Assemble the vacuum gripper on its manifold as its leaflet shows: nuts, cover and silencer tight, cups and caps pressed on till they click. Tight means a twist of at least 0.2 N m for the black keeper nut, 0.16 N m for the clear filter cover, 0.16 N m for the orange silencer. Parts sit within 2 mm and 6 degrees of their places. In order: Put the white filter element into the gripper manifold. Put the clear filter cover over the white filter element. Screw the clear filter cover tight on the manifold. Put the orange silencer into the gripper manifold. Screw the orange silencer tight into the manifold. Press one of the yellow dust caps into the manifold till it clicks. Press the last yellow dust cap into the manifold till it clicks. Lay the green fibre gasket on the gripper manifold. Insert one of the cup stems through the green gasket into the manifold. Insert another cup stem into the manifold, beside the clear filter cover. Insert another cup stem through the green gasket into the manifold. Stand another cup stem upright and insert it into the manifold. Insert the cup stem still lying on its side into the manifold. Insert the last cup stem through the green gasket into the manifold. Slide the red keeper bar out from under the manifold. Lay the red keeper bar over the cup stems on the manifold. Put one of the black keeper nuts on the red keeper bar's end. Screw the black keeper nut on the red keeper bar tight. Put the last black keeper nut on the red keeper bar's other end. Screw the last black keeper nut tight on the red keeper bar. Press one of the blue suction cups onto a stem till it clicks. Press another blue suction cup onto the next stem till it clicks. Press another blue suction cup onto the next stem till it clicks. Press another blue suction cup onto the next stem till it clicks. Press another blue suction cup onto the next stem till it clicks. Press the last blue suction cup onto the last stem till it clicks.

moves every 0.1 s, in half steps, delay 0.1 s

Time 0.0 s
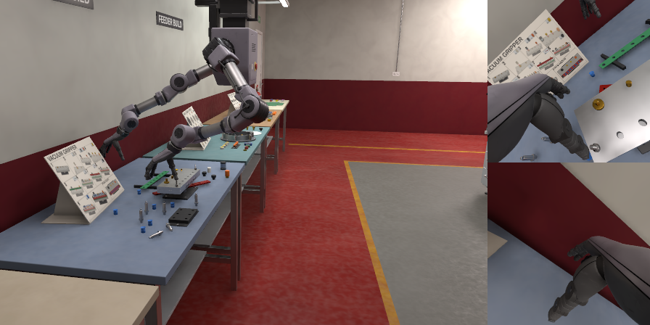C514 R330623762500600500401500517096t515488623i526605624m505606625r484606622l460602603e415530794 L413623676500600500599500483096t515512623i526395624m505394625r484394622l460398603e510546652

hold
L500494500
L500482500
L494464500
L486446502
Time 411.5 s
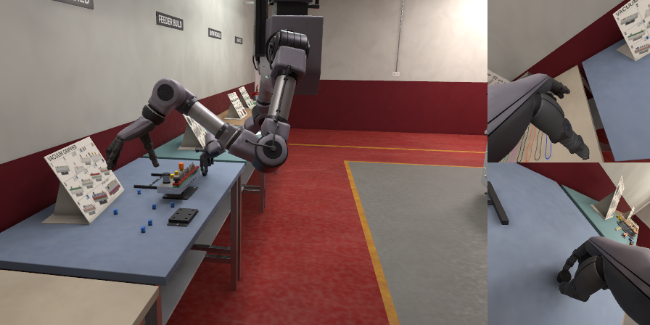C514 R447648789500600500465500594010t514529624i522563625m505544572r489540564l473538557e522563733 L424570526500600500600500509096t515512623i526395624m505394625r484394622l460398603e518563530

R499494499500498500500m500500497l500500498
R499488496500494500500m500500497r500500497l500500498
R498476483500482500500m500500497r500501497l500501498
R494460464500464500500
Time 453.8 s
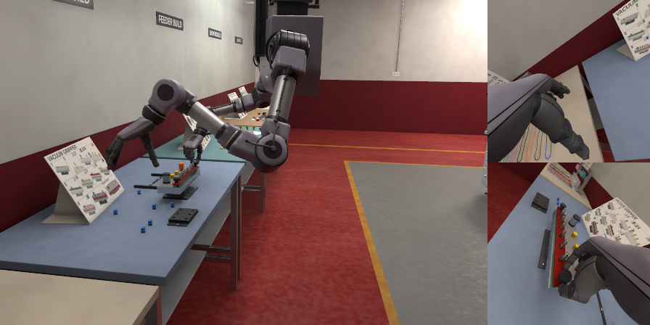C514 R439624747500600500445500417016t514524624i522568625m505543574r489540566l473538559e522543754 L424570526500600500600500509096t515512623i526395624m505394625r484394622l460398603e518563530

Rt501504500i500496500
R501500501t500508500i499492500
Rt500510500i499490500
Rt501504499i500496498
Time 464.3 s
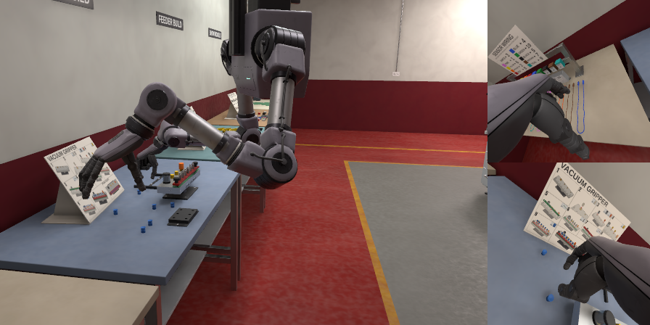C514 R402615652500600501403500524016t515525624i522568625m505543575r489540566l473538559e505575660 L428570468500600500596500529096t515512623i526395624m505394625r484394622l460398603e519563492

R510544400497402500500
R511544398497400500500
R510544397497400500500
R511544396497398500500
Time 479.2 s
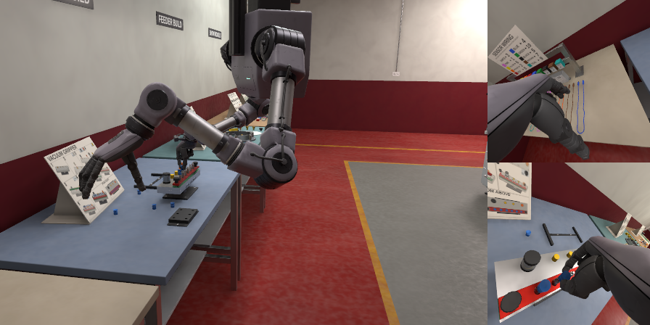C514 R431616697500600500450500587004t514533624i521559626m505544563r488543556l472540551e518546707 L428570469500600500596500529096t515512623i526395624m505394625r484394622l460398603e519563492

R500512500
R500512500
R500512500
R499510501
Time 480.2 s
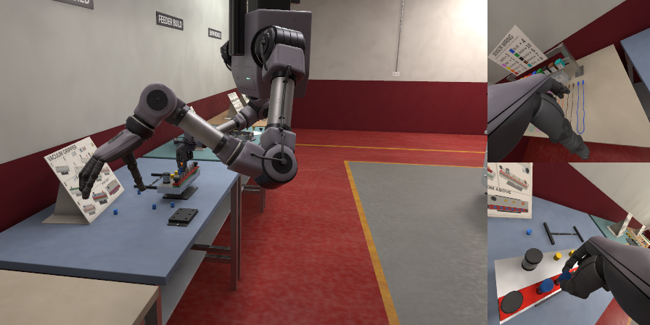C514 R431619697500600500450500586004t514533624i521559626m505544563r488543556l472540551e519549704 L427570469500600500596500529096t515512623i526395624m505394625r484394622l460398603e519563492

R501496499
R500496500
hold
hold
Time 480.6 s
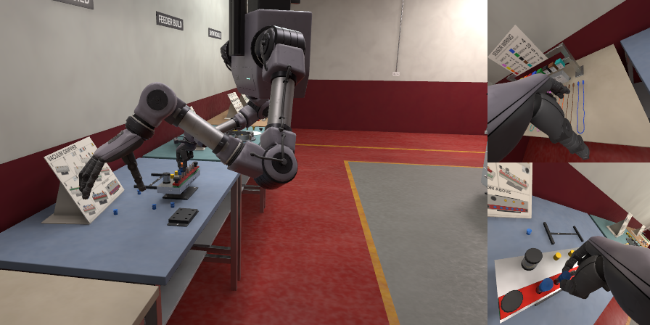C514 R431618697500600500450500587004t514533624i521559626m505544563r488543556l472540551e518549704 L428570468500600500596500529096t515512623i526395624m505394625r484394622l460398603e519564492

R500498500500496500500t504512496i499488495
R500498500500494500500t501504499i499496499
R499498501500494500500t500499500i500501500
R499498501500494500500
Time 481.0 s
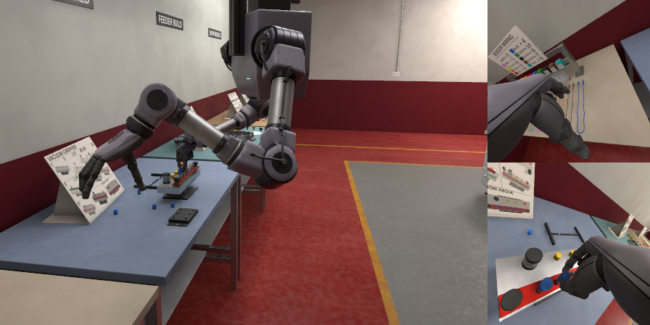C514 R431618697500600500448500585006t515532624i522560626m505544563r488543556l472540551e518548705 L428570468500600500596500529096t515512623i526395624m505394625r484394622l460398603e519563492

R500500500500494500500i500501500
R500500500500494500500t500499500
R500494500t500497500i500503500
R496484496500496500500t500499500i500502500m500500501
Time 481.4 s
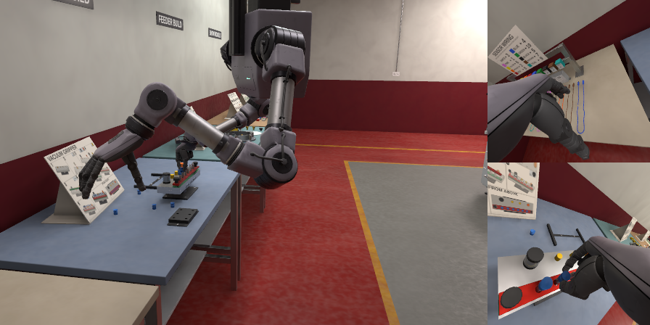C514 R431618697500600500444500583008t514530625i522561626m505544563r488543556l472540551e519546706 L428570468500600500596500529096t515512623i526395624m505394625r484394622l460398603e519563492

R483468485500494500500t500497500i500505500m500500502r500499502l500499501
R468456472500490500500t500495500i500506500m500499506r500498505l500499504
R446450455500486500500t500496500m500499507r500497506l500499505
R432454440500482500500m500499507r500498507l500500506
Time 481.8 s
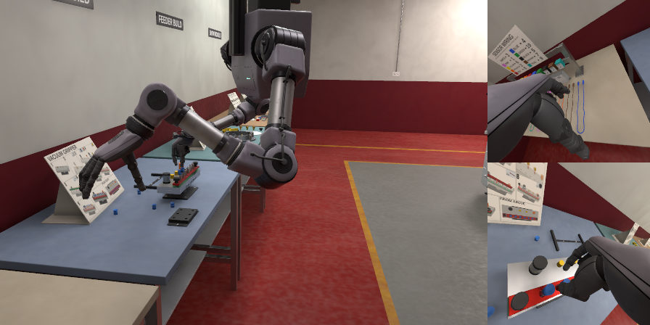C514 R427611693500600500440500580015t514526625i522567626m505544567r488542559l473539553e516545709 L428570469500600500596500529096t515512623i526395624m505394625r484394622l460398603e519563492

R422474430500478500500t501500500m500500505r500499505l500499505
R420500427500476500500m500500504r500500504
R417530427500474500500r500500502l500499502
R414550424500474500500
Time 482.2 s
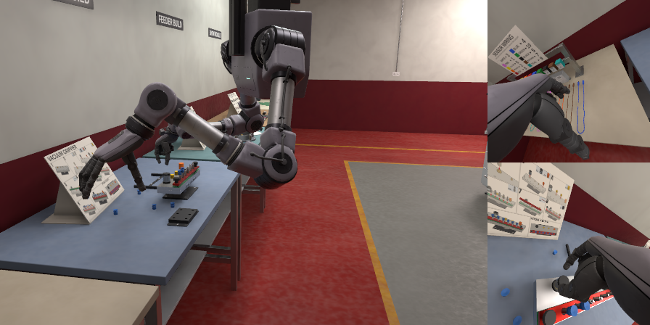C514 R411607679500600500428500569016t515525625i522569626m505543573r489540565l473538559e508562692 L428570469500600500596500530096t515512623i526395624m505394625r484394622l460398603e519564492

R414564424501474501500
R413568423501474501500
R414568424501474501500
R415566429499476501500
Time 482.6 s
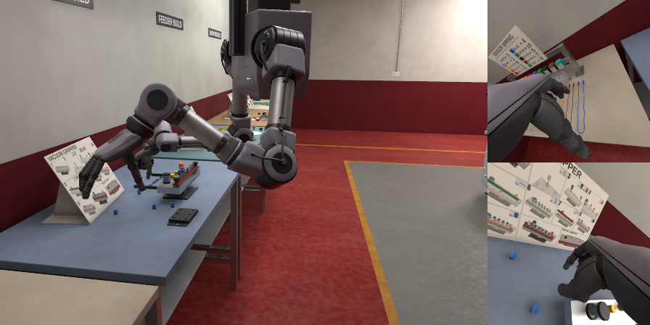C514 R393620664501600500416500555016t515525625i522569626m505543574r489540566l473538559e496575667 L428570468500600500596500530096t515512623i526395624m505394625r484394622l460398603e519564492

R417568430499476501500
R420568430500476503500
R431562439500480503500
R449554455499484501500
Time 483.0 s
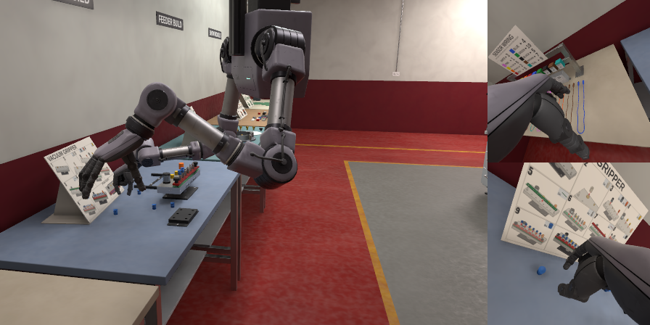C514 R377632651501600500409500541016t515525625i522569626m505543574r489540566l473538559e480576651 L428570469500600500596500530096t515512623i526395624m505394625r484394622l460398603e519564492

R471542475500490500500
R486528491
R496514498
R500506500499500501500
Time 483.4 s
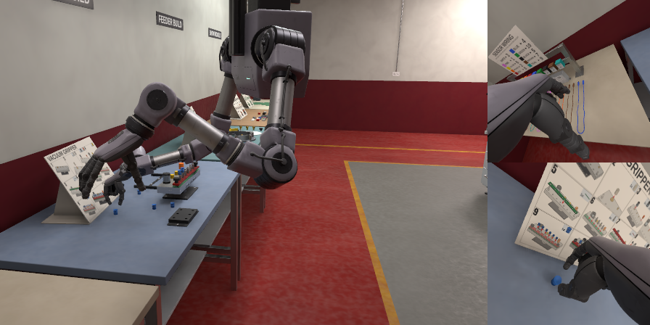C514 R369641644501600501406500534016t515525625i522569626m505543574r489540566l473538559e472575645 L428570468500600500596500529096t515512623i526395624m505394625r484394622l460398603e519563492

R501502501
hold
hold
hold
hold
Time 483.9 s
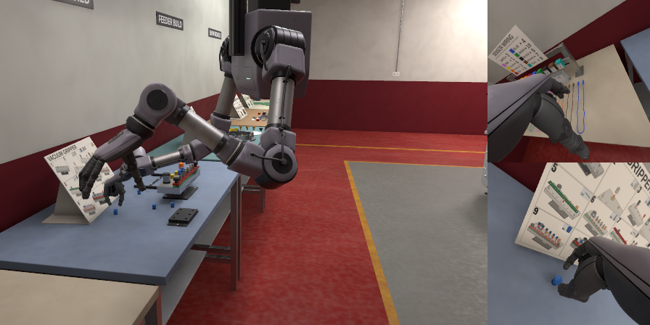C514 R369641644500600500406500534016t515525625i522569626m505543574r489540566l473538559e472575645 L428570468500600500596500529096t515512623i526395624m505394625r484394622l460398603e519563492

R500500503
hold
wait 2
R500506500
R500516500
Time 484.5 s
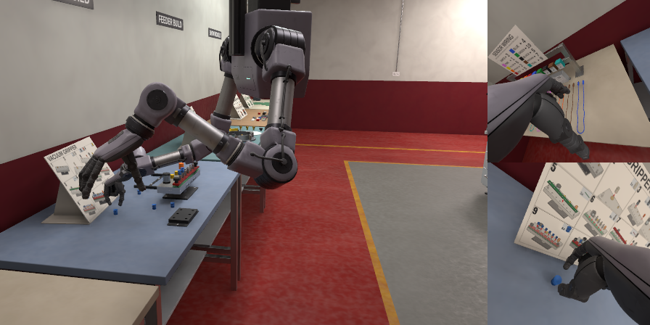C514 R369641644500600500406500534016t515525625i522569626m505543574r489540566l473538559e472575645 L428570468500600500596500529096t515512623i526395624m505394625r484394622l460398603e519563492

R499528499
R500536497t500502500i500497500
R501532499t500506500i500493500
R500520500t500509500
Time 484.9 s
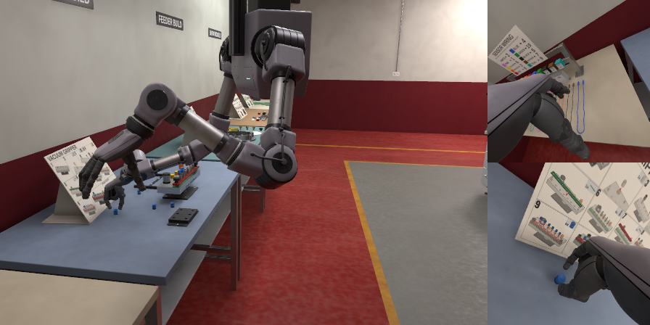C514 R369646644500600500406500534016t515525625i522568626m505543574r489540566l473538559e470574644 L428570468500600500596500529096t515512623i526395624m505394625r484394622l460398603e519563492

R499510501t500505500i500493500
Rt500505500i500494500
Rt500502499i500496499
Rt501509497i500491496m500500498r500500499l500500499
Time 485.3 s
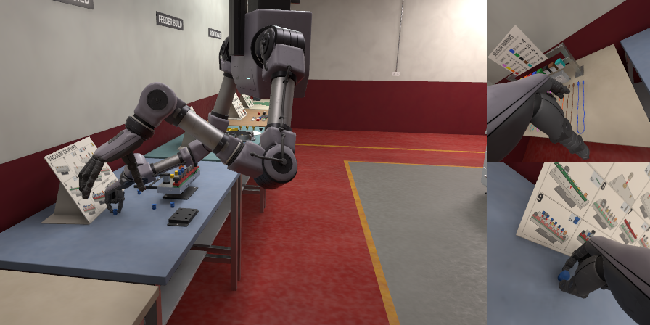C514 R369649644500600500406500534006t515532625i522561626m505543574r489540566l473538559e469574644 L427570468500600500596500529096t515512623i526395624m505394625r484394622l460398603e519563492

Rt502515495i499486494m500500497r500500497l500500497
Rt502517495i499485494m500500497
Rm500500497r500500497
R500496500m500500497r500500497l500500498
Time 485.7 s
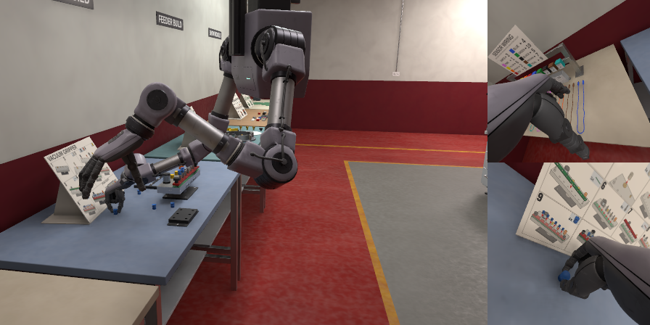C514 R369649644500600500406500534004t514533624i522560625m505543572r489540564l473538557e469574644 L428570469500600500596500529096t515512623i526395624m505394625r484394622l460398603e519563492

R500492500t504515495i499485494m500500497l500500498
R500488500m500500497r500500497l500500498
R500488500m500500497r500501497l500501498
R500490500
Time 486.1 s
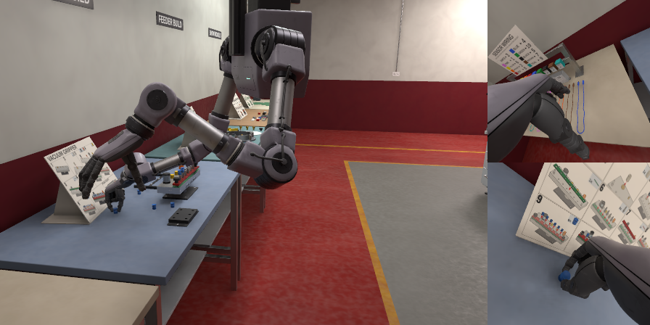C514 R369648644500600500406500534003t513534624i522560625m505543568r489540560l473538555e470574644 L428570468500600500596500529096t515512623i526395624m505394625r484394622l460398603e519563492

R500492500m500500497r500501498l500501498
hold
Rm500501498r500501498l500501498
hold
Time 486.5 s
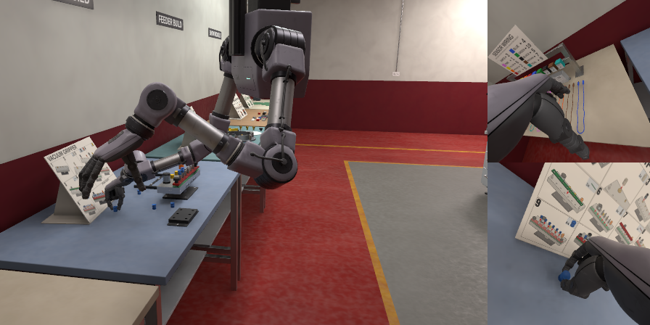C514 R369646644500600500406500534003t514534624i522560625m505543564r488542557l473539552e470574644 L428570468500600500596500529096t515512623i526395624m505394625r484394622l460398603e519563492

hold
B500499496
B502499485
B505498469
B509497453
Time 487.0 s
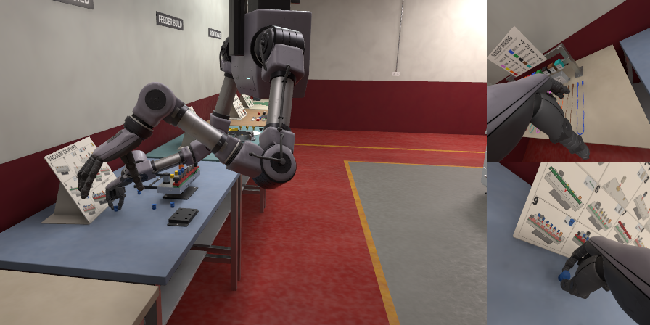C514 R370646646500600500406500535003t514534624i522560625m505544563r488542556l472540551e471574645 L425570470500600500596500528096t515512623i526395624m505394625r484394622l460398603e517563492

B511496440
Rt505515495m500501499r500501500l500501500 B512496431
B513496428
B513496427
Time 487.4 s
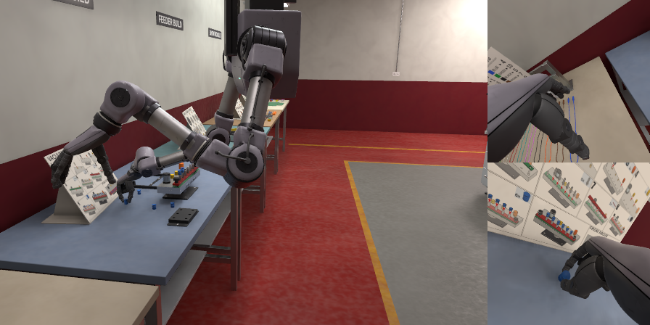C514 R374646666500600500412500547003t514534624i522560625m505544563r488542556l472540551e475574653 L406570484500600500599500515096t515512623i526395624m505394625r484394622l460398603e496564494

B512496432
B510496441
B508497456
B506498470
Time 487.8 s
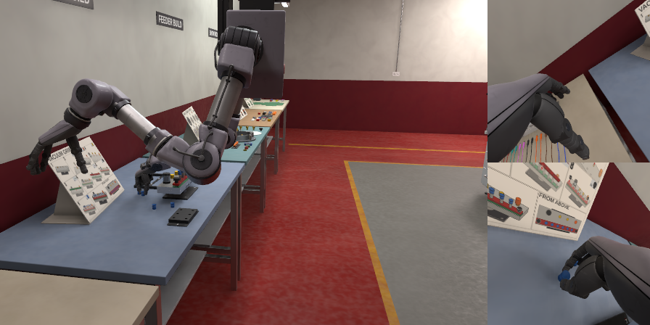C514 R387646696500600500424500565004t515533624i522560625m505545563r488543556l472540551e482574660 L378570512500600500600500493096t515512623i526395624m505394625r484394622l460398603e472564501

R499500499 B502500487
hold
hold
hold
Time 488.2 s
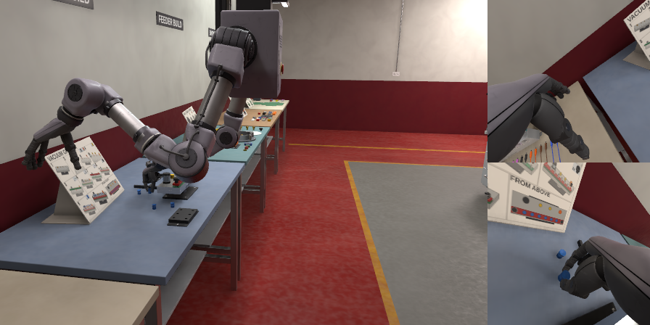C514 R392646703500600500428500570004t515533624i522560625m505545563r488543556l472540551e484574662 L373570519500600500599500488096t515512623i526395624m505394625r484394622l460398603e465564504

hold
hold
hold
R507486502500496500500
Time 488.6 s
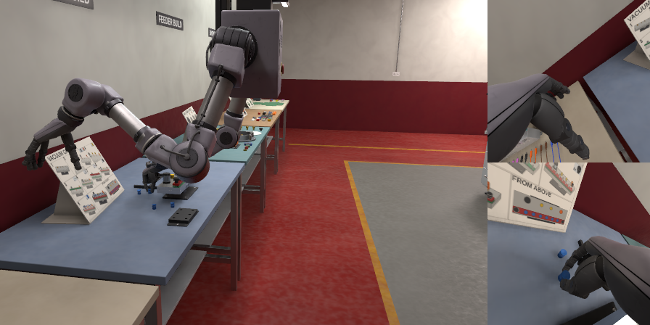C514 R392646703500600500428500569004t515533624i522560625m505545563r488543556l472540551e484574662 L373570519500600500599500488096t515512623i526395624m505394625r484394622l460398603e466563503

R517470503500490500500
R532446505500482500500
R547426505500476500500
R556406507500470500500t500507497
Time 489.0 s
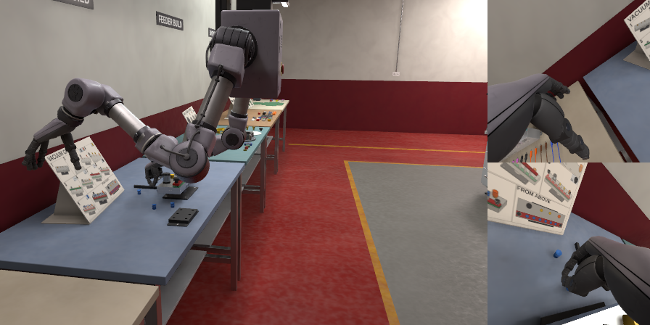C514 R396638704500600500422500563000t517541622i521551622m505545563r488543556l472540551e490576663 L373570519500600500599500488096t515512623i526395624m505394625r484394622l460398603e465563503

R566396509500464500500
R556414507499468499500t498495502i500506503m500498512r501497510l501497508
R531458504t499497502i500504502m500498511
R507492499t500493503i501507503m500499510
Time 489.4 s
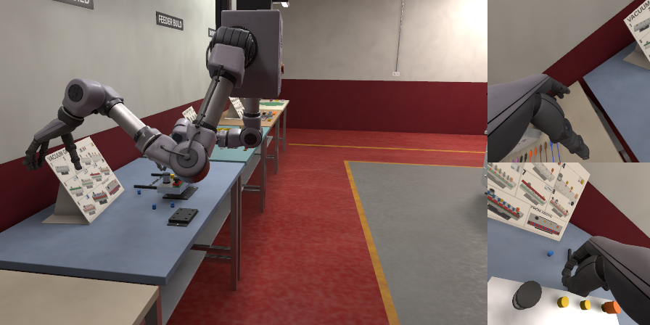C514 R408620705500600501411500545000t515540622i521553624m505543568r489541561l473538555e508575673 L373570519500600500599500488096t515512623i526395624m505394625r484394622l460398603e465563503

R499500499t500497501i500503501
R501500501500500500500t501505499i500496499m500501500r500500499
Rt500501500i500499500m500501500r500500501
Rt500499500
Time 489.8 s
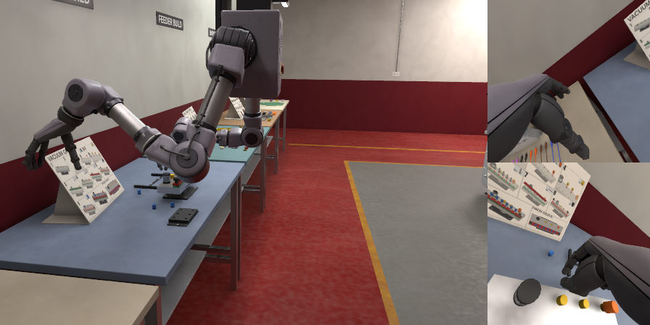C514 R408620705500600500411500545000t515538624i521555625m505544574r489540565l473537559e509575674 L373570519500600500599500488096t515512623i526395624m505394625r484394622l460398603e465563503

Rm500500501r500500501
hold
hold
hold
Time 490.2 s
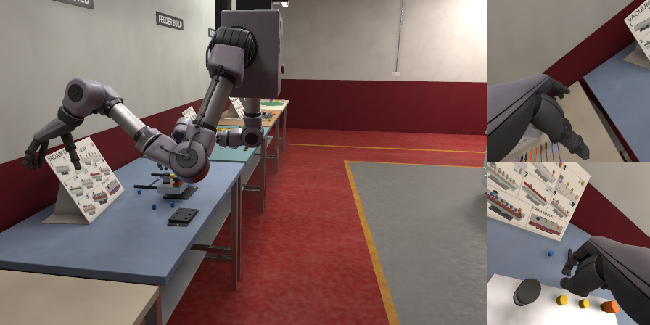C514 R408620705500600500411500545000t515536624i521556625m505544575r489540566l473537559e509575674 L373570519500600500599500488096t515512623i526395624m505394625r484394622l460398603e465563503

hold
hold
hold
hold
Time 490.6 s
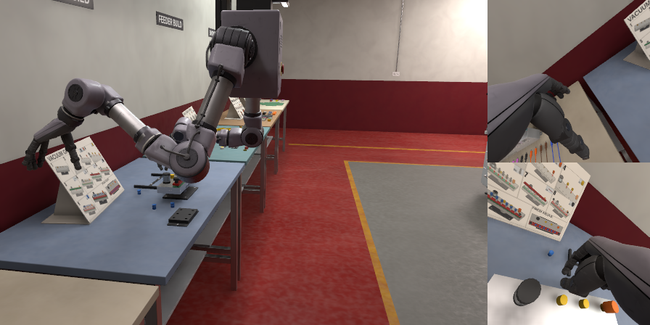C514 R408620705500600500411500545000t515536624i521556625m505544575r489540566l473537559e509575674 L373570519500600500599500488096t515512623i526395624m505394625r484394622l460398603e465563503

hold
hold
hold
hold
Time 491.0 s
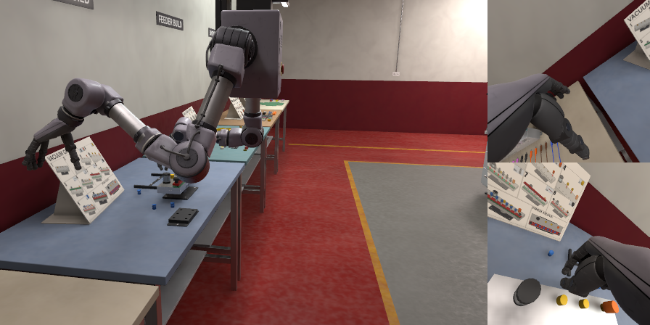C514 R408620705500600500411500545000t515536624i521556625m505544575r489540566l473537559e509575674 L373570519500600500599500488096t515512623i526395624m505394625r484394622l460398603e465563503

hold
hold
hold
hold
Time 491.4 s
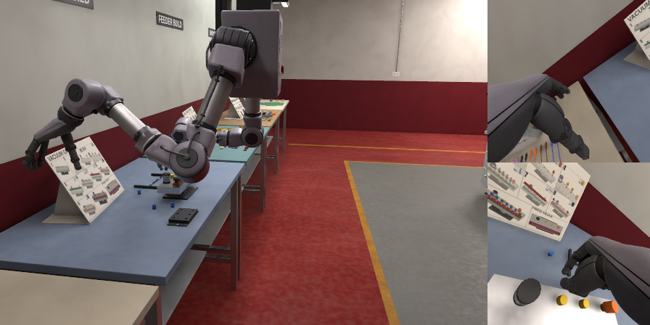C514 R408620705500600500411500545000t515536624i521556625m505544575r489540566l473537559e509575674 L373570519500600500599500488096t515512623i526395624m505394625r484394622l460398603e465563503

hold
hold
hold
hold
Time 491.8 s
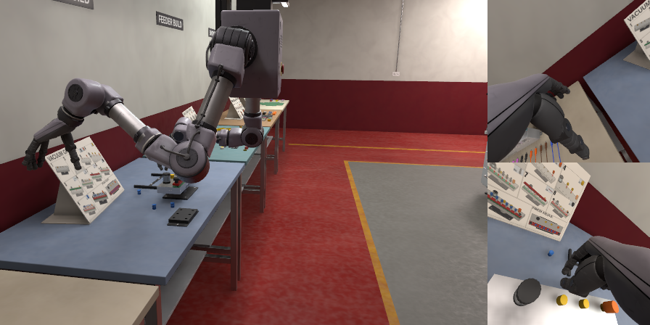C514 R408620705500600500411500545000t515536624i521556625m505544575r489540566l473537559e509575674 L373570519500600500599500488096t515512623i526395624m505394625r484394622l460398603e465563503

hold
R486502502500496500500t500497500i500503500
R467506503500492500500t500494500i501507500
R440516507500486500500t500491500i501510500
R422532508500480500500t500491500i501509500
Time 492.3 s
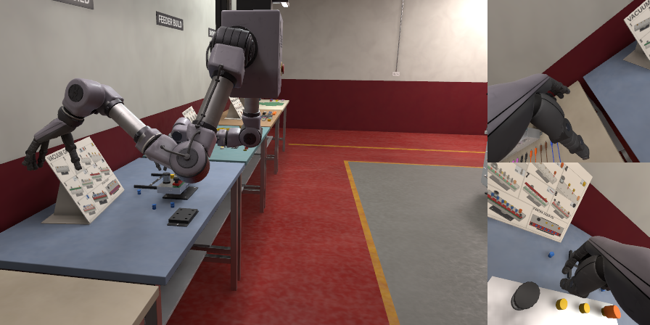C514 R405621705500600500409500542003t515533624i522559625m505544575r489540566l473537559e506575674 L373570519500600500599500488096t515512623i526395624m505394625r484394622l460398603e465563503

R406550512500476500500
R401566515501474501500
R412568512501476501500
R433560508501480501500
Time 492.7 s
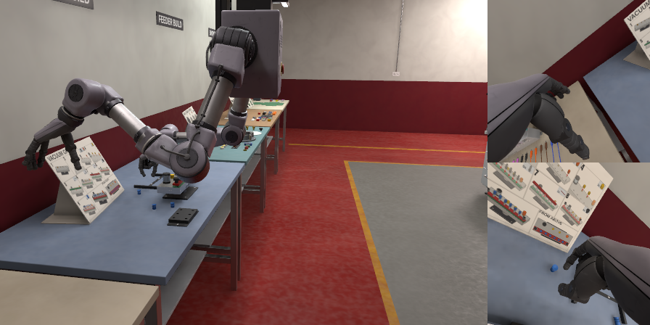C514 R387631708500600500404501527016t515525624i522568625m505544575r489540566l473537559e486573675 L373570519500600500599500488096t515512623i526395624m505394625r484394622l460398603e465564503

R457548505500488500500
R479530504501494501500
R496514501
hold
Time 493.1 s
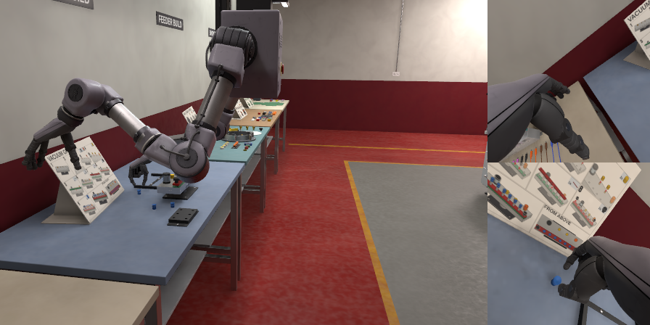C514 R377640709500600500402500517017t515525624i522568625m505544575r489540566l473537559e471568675 L373570519500600500599500488096t515512623i526395624m505394625r484394622l460398603e465563503

hold
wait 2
R499500499
hold
R499500499
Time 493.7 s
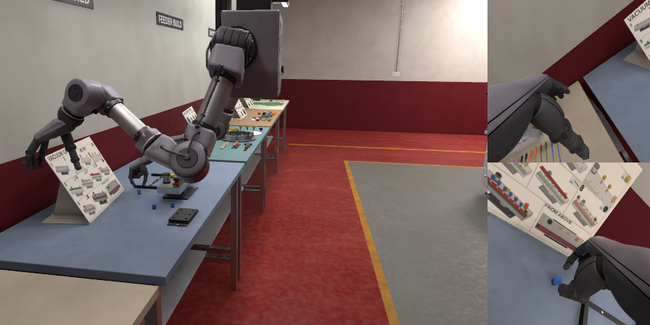C514 R377641709500600501401500517017t515525624i522568625m505544575r489540566l473537559e471568675 L373570519500600500599500488096t515512623i526395624m505394625r484394622l460398603e465563503

hold
hold
R500508500
R500518500
R500528500
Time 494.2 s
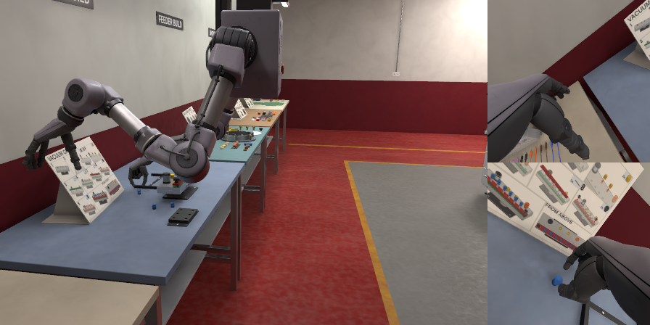C514 R377642709500600501401500517017t515525624i522568625m505544575r489540566l473537559e471568674 L373570519500600500599500488096t515512623i526395624m505394625r484394622l460398603e465563503

R500534500t500501500
R500530500t500504500i500496500
R500522500t500508500i499493500
R500510500t500510500i499490500
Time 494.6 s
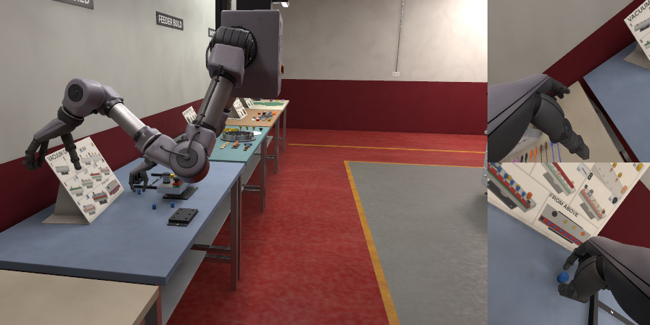C514 R377648709500600500401500517015t515526624i522567625m505544575r489540566l473537559e467566674 L373570519500600500599500488096t515512623i526395624m505394625r484394622l460398603e465563503

R500504500t500502500i500498500m500500499
R500502500t501507498i500493497m500500497r500500498l500500499
Rt501512496i499488495r500500497l500500497
Rt502514496i499486495m500500497
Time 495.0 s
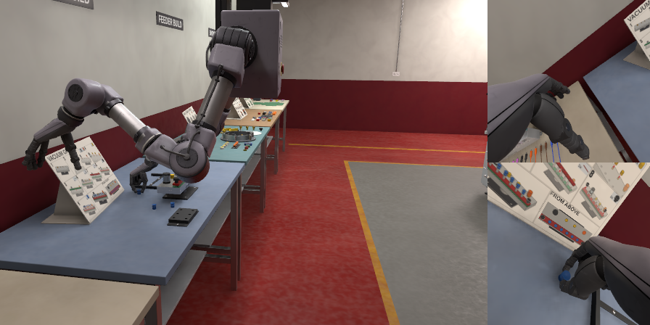C514 R377649709500600500401500517005t515532624i522561625m505544573r489540565l473537559e466566674 L373570519500600500599500488096t515512623i526395624m505394625r484394622l460398603e465563503

Rm500500497r500500497
R500498500t503513496m500500497r500500497l500500498
R503492500m500500497l500500498
R511484500m500500497r500500497l500500498
